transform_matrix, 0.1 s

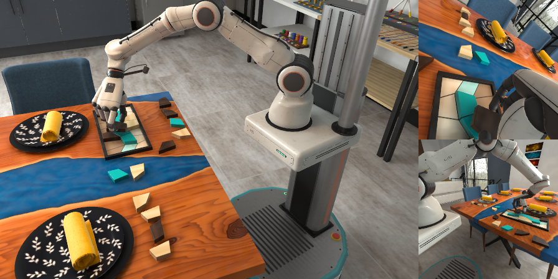R 580 -410 51, 1 -2 -100, 68 73 -1, 27, tips 23 33 156, 24 98 156, 9 63 89, -14 60 80, -31 60 72. Base. Camera 897 762 798, -44 -69 -57, -84 54 0
matrix: -0.734 0.679 0.013 0.580 0.679 0.734 -0.024 -0.410 -0.025 -0.009 -1.000 0.051; gripper: 0.027; thumb: 0.023 0.033 0.156; index: 0.024 0.098 0.156; middle: 0.009 0.063 0.089; ring: -0.014 0.060 0.080; little: -0.031 0.060 0.072
base: 0.000 0.000 0.000

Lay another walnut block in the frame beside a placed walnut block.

matrix: -0.908 0.420 0.005 0.602 0.420 0.907 -0.015 -0.385 -0.011 -0.011 -1.000 0.047; gripper: 0.011; thumb: 0.023 0.040 0.154; index: 0.024 0.091 0.153; middle: 0.009 0.063 0.090; ring: -0.015 0.060 0.079
